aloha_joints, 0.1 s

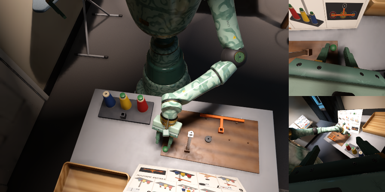R joints 60 47 -37 119 -92 74 -30, 401 -72 516, 7 91 -40, 96 -18 -23, 110. L joints 26 46 -41 84 45 -67 -114, 511 395 82, 48 16 -87, 27 -96 -2, 43. Torso joints 463. Base. Camera 719 589 1020, -31 -38 -87, -64 76 -10
[0.447, 0.794, -0.720, 1.466, 0.790, -1.166, -1.989, 0.39, 1.044, 0.812, -0.647, 2.079, -1.604, 1.289, -0.520, 1.00, 0.463, 0.000, 0.000, 0.000]

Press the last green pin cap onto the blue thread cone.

[0.452, 0.780, -0.733, 1.377, 0.772, -1.077, -2.049, 0.39, 1.044, 0.813, -0.646, 2.079, -1.602, 1.289, -0.521, 1.00, 0.463, 0.000, 0.000, 0.000]
